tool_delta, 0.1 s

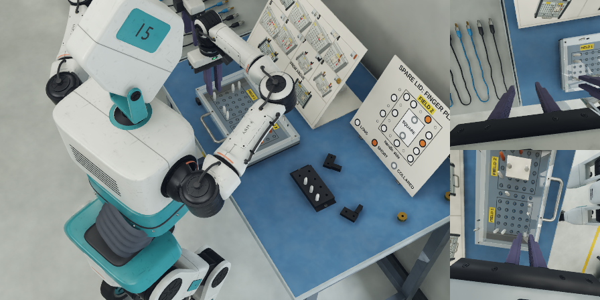R -84 1324 1167, 0 100 0, -89 0 -47, 18. L -151 1273 1347, 0 100 0, 46 0 -89, 56. Base. Camera 1402, -3 82 58, 100 4 0

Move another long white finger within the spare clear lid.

R500500505 L500500500 B500500500
